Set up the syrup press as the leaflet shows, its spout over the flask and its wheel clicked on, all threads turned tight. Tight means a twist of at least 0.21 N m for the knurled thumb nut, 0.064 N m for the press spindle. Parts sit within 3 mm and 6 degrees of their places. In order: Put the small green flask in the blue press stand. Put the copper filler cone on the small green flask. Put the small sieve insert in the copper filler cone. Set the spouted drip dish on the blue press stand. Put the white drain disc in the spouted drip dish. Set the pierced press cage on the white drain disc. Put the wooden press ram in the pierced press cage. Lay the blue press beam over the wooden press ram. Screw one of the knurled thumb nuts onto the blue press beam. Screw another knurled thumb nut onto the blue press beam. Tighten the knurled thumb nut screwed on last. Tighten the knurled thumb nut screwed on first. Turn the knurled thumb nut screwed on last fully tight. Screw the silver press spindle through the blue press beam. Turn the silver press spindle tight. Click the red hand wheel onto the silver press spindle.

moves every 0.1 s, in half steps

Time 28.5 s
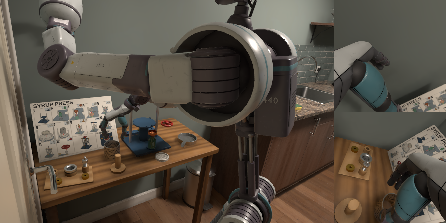C521 R444637498500600499400500499061t522517653i530598655m506599655e570590562 L384520534500600500556500417119t521514652i530370654m506370654e421540430

R417520426501516502500e399540441
R416520427501516502500e402538436
R417526426501516502500e405538430
R419530425501516502500e410536427
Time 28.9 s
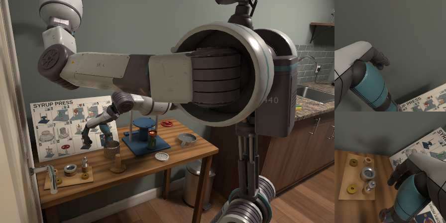C521 R427642483500600499401500511061t522517653i530598655m506599655e549598549 L384520534500600500556500417119t521514652i530370654m506370654e421540429

R418532427500516503500e415534423
R417534431500514503500e419528419
R417544439501512502500e426522421
R419550450501510502500e433516426
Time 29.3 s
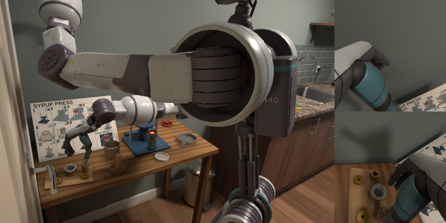C521 R412648471500600499402500520061t522517653i530598655m506599655e532603533 L384520534500600500556500417119t521514652i530370654m506370654e421540429

R433556475
R450556500
R475536511
R494514508
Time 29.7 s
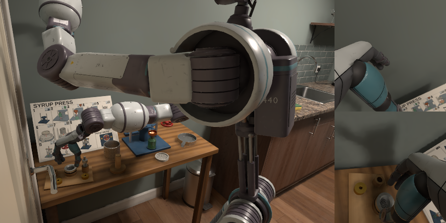C521 R401658468500600499403500523061t522517653i530598655m506599655e525605524 L384520534500600500556500417119t521514652i530370654m506370654e421540429

hold
R501502502
hold
hold
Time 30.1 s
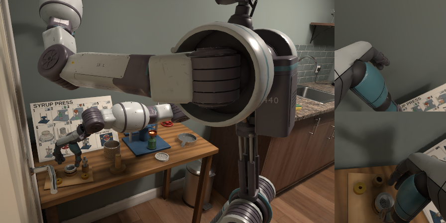C521 R401658468499600499403499522061t522517653i530598655m506599655e525605524 L384520534500600500556500417119t521514652i530370654m506370654e421540429

hold
R500502503
hold
R500502500
hold
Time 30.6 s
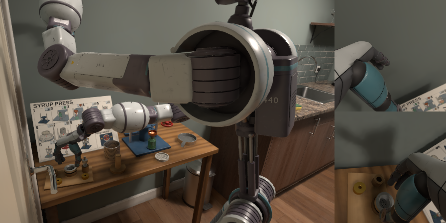C521 R401658468499600499403499522061t522517653i530598655m506599655e525605524 L384520534500600500556500417119t521514652i530370654m506370654e421540429

hold
R501514502500500497500
R503528503502498496500
R501534502
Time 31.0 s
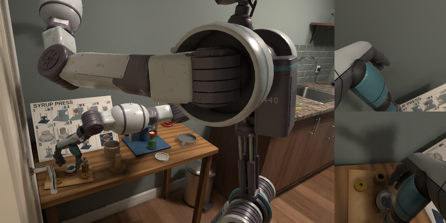C521 R401662469501600500402501522061t522517653i530598655m506599655e525606524 L384520534500600500556500417119t521514652i530370654m506370654e421540429

R500528500
R502516499
hold
hold
hold
